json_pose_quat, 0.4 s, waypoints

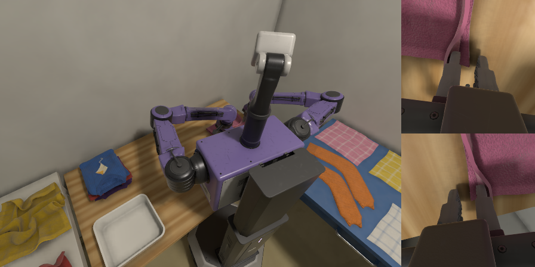R 415 -306 29, 15 3 -99, 96 22 15, 22. L 363 -95 29, 15 3 -99, -96 -22 -15, 22. Base. Camera -265 331 865, 62 -29 -73, -41 -91 1
{"right": {"position": [0.415, -0.306, 0.029], "rotation": [0.048, 0.623, 0.778, 0.059], "gripper": 0.022}, "left": {"position": [0.363, -0.095, 0.029], "rotation": [0.058, -0.780, 0.622, -0.048], "gripper": 0.022}, "base": [0.000, 0.000, 0.000]}

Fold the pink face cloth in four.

{"right": {"position": [0.409, -0.308, 0.053], "rotation": [0.031, 0.624, 0.780, 0.037]}, "left": {"position": [0.356, -0.097, 0.053], "rotation": [0.036, -0.781, 0.623, -0.027], "gripper": 0.024}}
